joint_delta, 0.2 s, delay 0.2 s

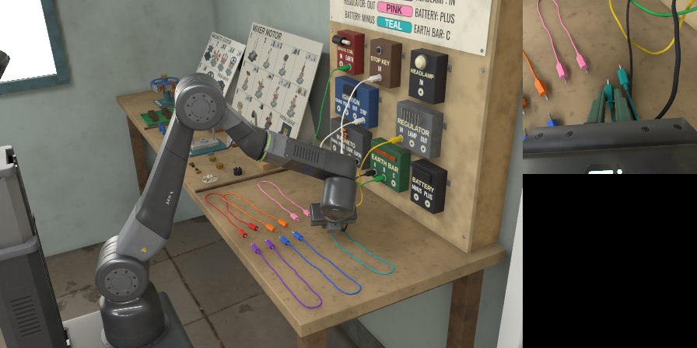R joints 16 36 79 50 68 -104, 590 -30 816, 28 66 -70, 92 -39 0, 13. Torso joints 261. Base. Camera -46 -1096 1541, 36 83 -42, 91 -42 -6

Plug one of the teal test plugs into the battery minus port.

R509434538500473562487 B500500500
